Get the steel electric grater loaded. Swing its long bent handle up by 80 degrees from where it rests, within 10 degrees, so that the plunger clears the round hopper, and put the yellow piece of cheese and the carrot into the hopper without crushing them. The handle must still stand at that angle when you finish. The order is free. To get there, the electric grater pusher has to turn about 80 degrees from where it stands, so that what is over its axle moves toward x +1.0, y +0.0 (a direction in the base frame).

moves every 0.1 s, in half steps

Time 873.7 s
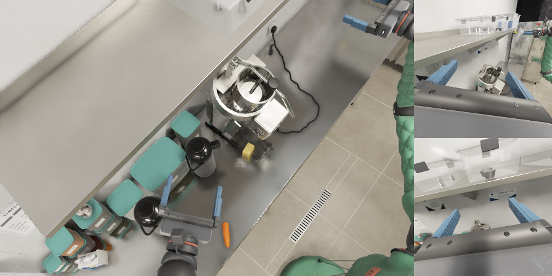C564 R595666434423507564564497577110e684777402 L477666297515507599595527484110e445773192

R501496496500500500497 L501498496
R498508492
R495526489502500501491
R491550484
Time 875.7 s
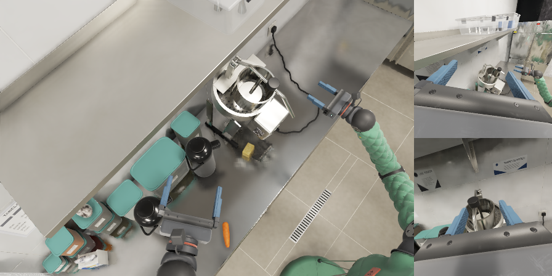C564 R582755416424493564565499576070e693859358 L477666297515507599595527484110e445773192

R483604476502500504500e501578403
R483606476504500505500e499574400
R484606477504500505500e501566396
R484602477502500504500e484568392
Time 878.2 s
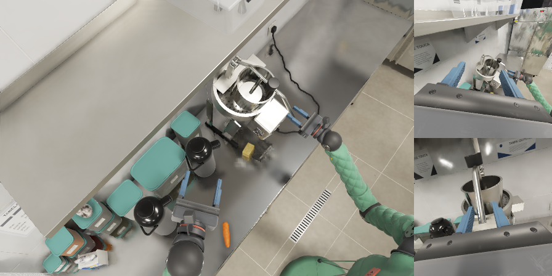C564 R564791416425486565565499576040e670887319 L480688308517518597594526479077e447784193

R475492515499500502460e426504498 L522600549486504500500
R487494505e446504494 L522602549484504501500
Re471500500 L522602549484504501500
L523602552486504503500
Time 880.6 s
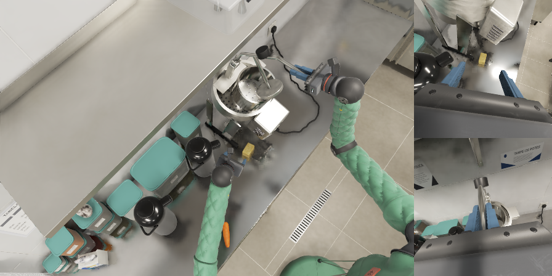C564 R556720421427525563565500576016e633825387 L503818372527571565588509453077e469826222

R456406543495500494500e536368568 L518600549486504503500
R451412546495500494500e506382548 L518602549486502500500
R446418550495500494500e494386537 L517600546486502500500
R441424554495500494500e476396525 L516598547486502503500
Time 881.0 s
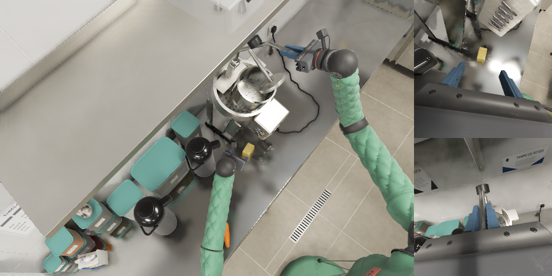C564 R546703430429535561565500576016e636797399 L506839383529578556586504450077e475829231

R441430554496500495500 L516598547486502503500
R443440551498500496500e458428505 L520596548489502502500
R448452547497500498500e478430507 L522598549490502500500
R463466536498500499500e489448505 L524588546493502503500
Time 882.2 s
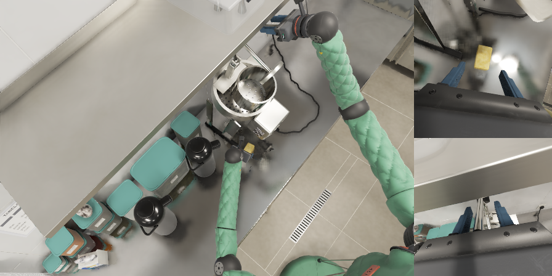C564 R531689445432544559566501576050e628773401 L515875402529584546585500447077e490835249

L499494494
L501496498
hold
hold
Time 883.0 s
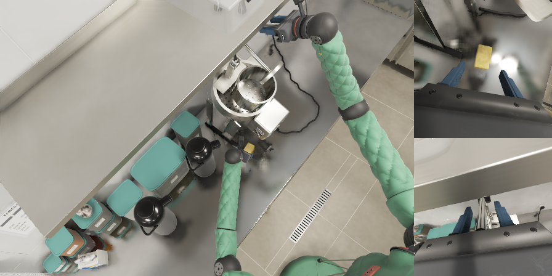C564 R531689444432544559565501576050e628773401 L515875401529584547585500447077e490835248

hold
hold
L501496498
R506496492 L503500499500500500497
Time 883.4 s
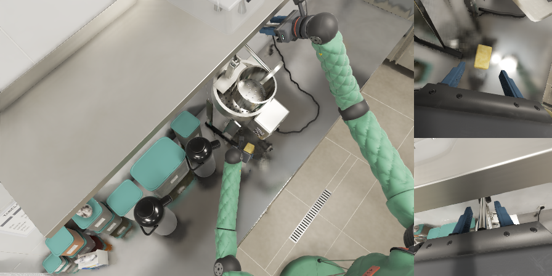C564 R531689444432544559565501576050e628773401 L515875401529584547585500447077e490835249

R519492479 L507514507
R537486464 L515532517
R554478450e536498508 L522546528
R571478442e566486514 L523554530
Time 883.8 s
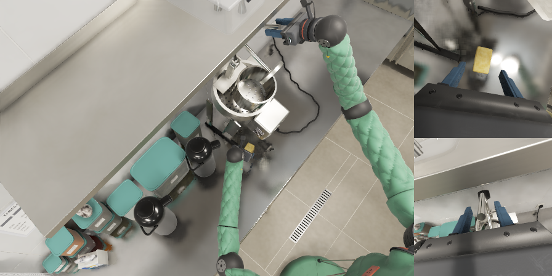C564 R537687438432544559566500575050e633773402 L517881405529584546585500447074e494836252

R587482444 L523556533500498500497
R600494457 L521552529
R602506475 L516538523500500500497
R602518493 L508526513
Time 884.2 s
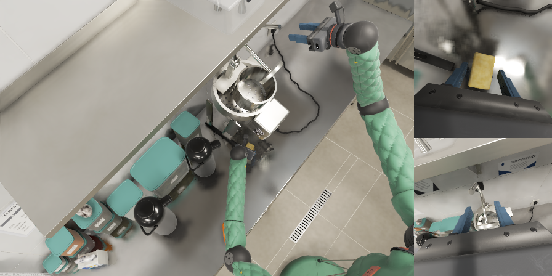C564 R557686430432543559566500575050e649773405 L521892412529584546585500447068e502838259

R595520500e576540499 L504510505500500500497
R582518501
R560512498 L499494497500500500497
R540508498
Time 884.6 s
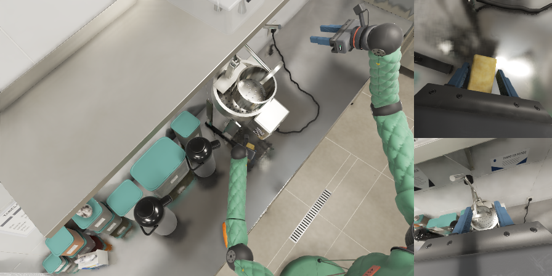C564 R572690431432543559565501576050e664778404 L522894413529584546585499447062e503838260

R519502496
hold
hold
L502496497502500501497
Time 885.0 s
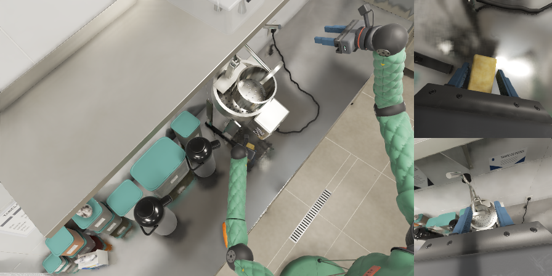C564 R576691431432544559565500576050e666779404 L522894413529584546585499447062e503838260

L502496497
R502494494 L501496496500500500497
hold
L499496497500500500497
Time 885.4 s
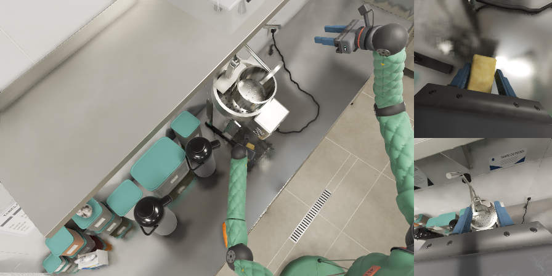C564 R576691431432544559565501576050e666779404 L522894413529584546585500447056e503838260

R501496496
L501496498500500500497
hold
L502494497500500500497
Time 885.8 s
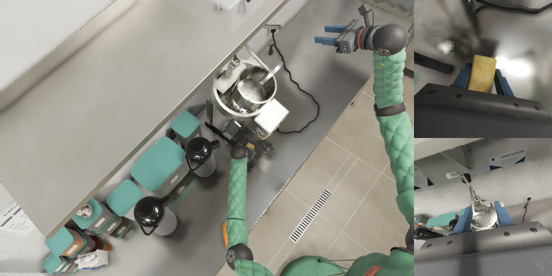C564 R576691431432544559565501576050e666779404 L522894413529584546585500447050e503838260

L501496496
L501496496500500500497
hold
L501496496500500500497
hold
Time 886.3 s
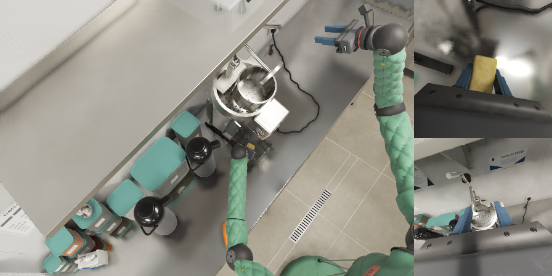C564 R576691431432544559565501576050e666779404 L522894413529584546585500447045e503838260

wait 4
L499496494
hold
hold
R499496494 L499496497
hold
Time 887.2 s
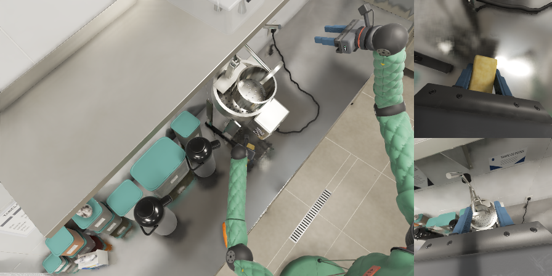C564 R576691431432544559565500576050e666779404 L522894412529584546585500447045e503838260

hold
L495484489
L491468482
L482444470e486494488
L478426461e475490480
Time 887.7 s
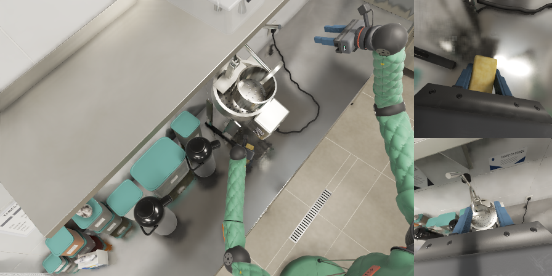C564 R576691431432544559565501576050e666779404 L520888409529584546585500447045e500838257

L478412451503498499500
L479402449503494499500
L487398448503490499500
L498396450504484501500
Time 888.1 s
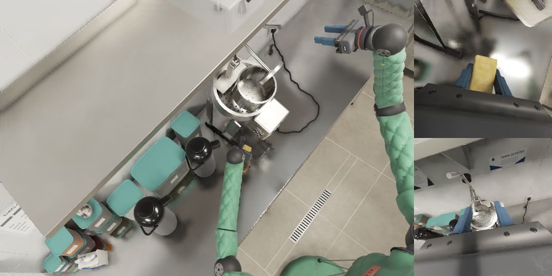C564 R576691431432544559565500576050e667779404 L516870400527583548587501451045e489835247

L511398452509478501500
L522396457512474501500e484502474
L530394463512468501500
L534394468512466501500
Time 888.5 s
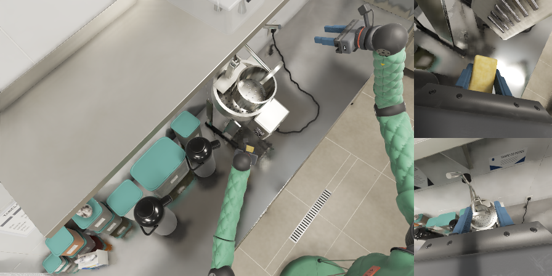C564 R576691431432544559565501576050e667779404 L519850391516580558594504467045e483835239

L537394477513464502500
R501496496 L537392484513464502500
L539392496513464502500
L538394504513466502500e529488554
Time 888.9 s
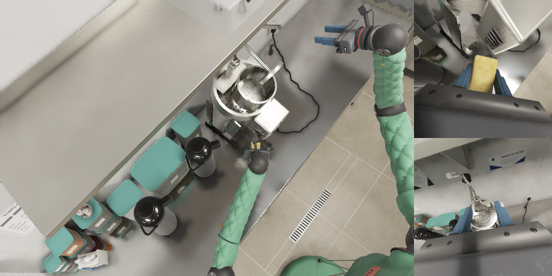C564 R576691431432544559565501576050e667779404 L526829388499575567599508493045e484833242

L540394513513466502500
L541396521513466502500
L540396530513466502500e530450584
L538400536512466501500e505406584
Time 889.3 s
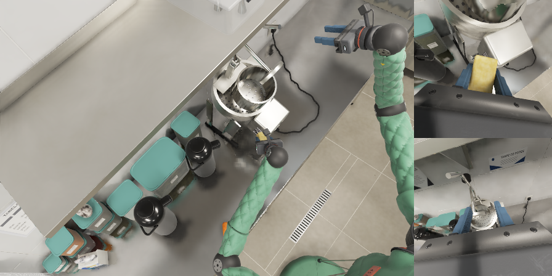C564 R576691431432544559565501576050e667779404 L534809393482568571598508518045e490828255

L538400543512466501500e490364585
L538404548512468504500e489340583
L537410552511472502500e503338580
L537410555511472502500e517332577
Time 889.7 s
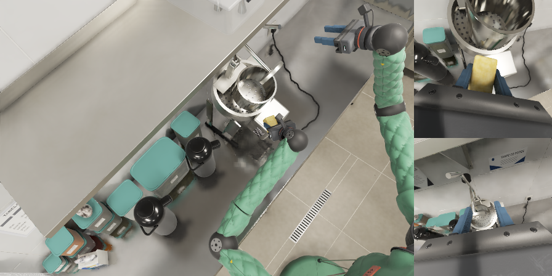C564 R576691431432544559566500576050e666779404 L542790404464562570591507540045e488797271

L534418553509474501500e532346570
L530424548509476501500e542358563
L522442535507482500500e540392547
L517454524506488502500e533414533
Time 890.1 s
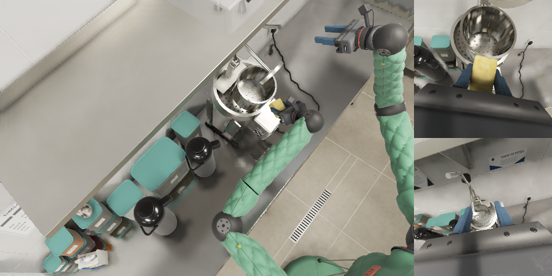C564 R576691431432544559566501576050e666778404 L548776414452557566583505556045e494767283

L509474511503494499500e524450521
hold
L501494496
L501494496502500501500
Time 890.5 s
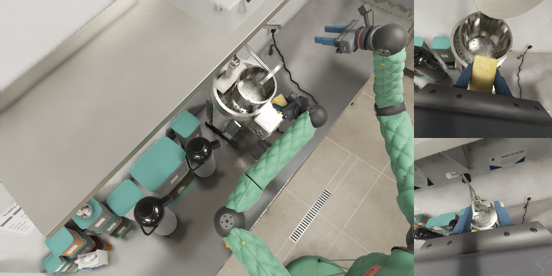C564 R576691431432544559566500576050e666778404 L549773416450557566581504558045e495760284

L502494497
hold
hold
hold
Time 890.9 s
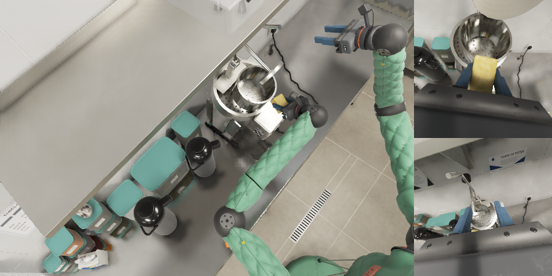C564 R576691431432544559565501576050e667778404 L549773416450556566581504558045e496760285

L493494507
L482494522499500497500
L471492538501500498500
L466490549
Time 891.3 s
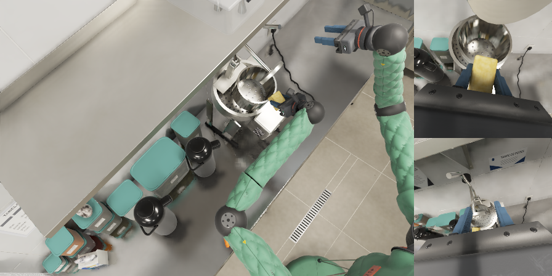C564 R576691431432544559565500576050e666778404 L546772421450557566581504558045e497760286

L464490553507500505500e525468517
L463490554510502507500e523462516
L461496553512502508500e525488517
L462508552512502508500e528492519
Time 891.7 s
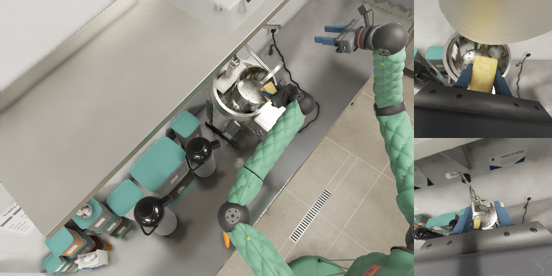C564 R576691431432544559566501576050e666778404 L538772434449551569581504558045e500754288

L466528542510502507500e526494518
L465538537508500506500e526506518
L473548525e523530516
L479552517e524542519
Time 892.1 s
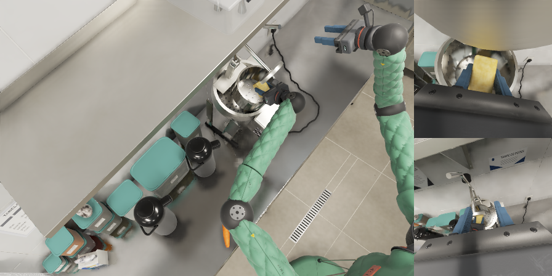C564 R576691431432544559565501576050e666778404 L532780442447546571581504558045e502753289

Re496514499 L486542510498500499500e519536518
L492530504498500499515
L498516499
hold
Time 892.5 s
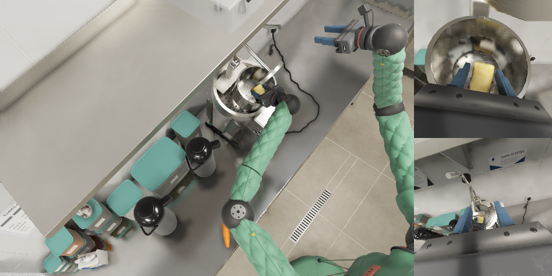C564 R576691431432544559565501576050e666779404 L529787444447547571581504558060e503757290

hold
hold
hold
L508480488
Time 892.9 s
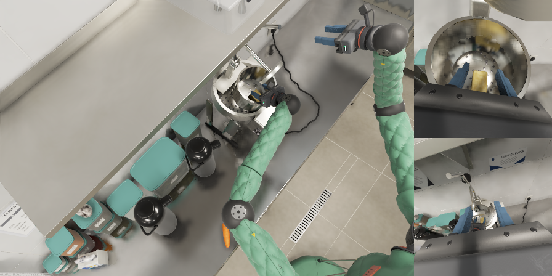C564 R576691431432544559566501576050e666779404 L529787444447547571581504558060e503758290

L515460479499500497500
L523444470
L528440463
L532440457498500499500
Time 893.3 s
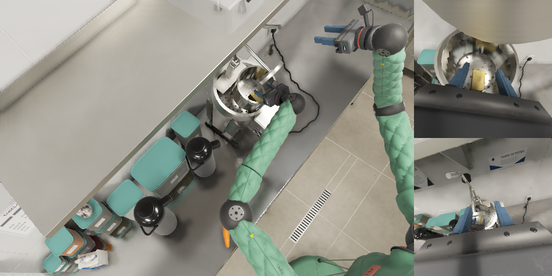C564 R576691431432544559565501576050e666779404 L534778440448548571581503558060e501753288

L535444449
L543458437496500499500
L548470426494500498500
L543486409493500495500e480492484
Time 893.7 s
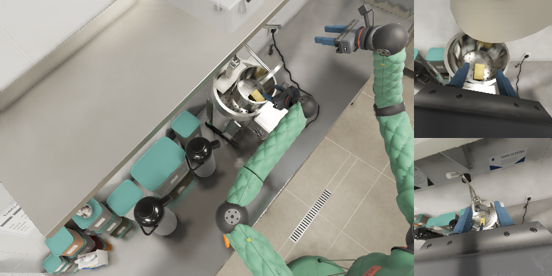C564 R576691431432544559565501576050e666779404 L542770428448550570582504558060e497747285

L533504392492502494500
L509526388489506495500
L487544392487508494504
L468556398487508494500
